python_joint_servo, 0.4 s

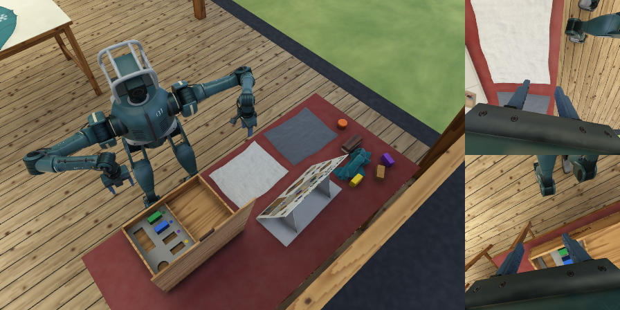R joints 129 58 -106 123 116 -93 63, 348 -222 191, 0 0 -100, 0 100 0, 76. L joints 148 84 -123 113 -75 111 -60, 337 415 206, 1 0 -100, -100 -1 -1, 50. Torso joints 288. Base. Camera 1239 -78 1485, -52 23 -82, 45 89 -3
right.servo_j([2.245, 1.009, -1.855, 2.145, 2.021, -1.626, 1.095])
right.gripper.move(0.076)
left.servo_j([2.592, 1.465, -2.142, 1.964, -1.307, 1.940, -1.041])
left.gripper.move(0.050)
torso.move(0.288)
base.move(0.000, 0.000, 0.000)

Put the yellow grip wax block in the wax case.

right.servo_j([2.246, 1.007, -1.855, 2.145, 2.022, -1.626, 1.096])
left.servo_j([2.592, 1.467, -2.141, 1.964, -1.308, 1.940, -1.043])
base.move(-0.025, 0.062, -0.087)
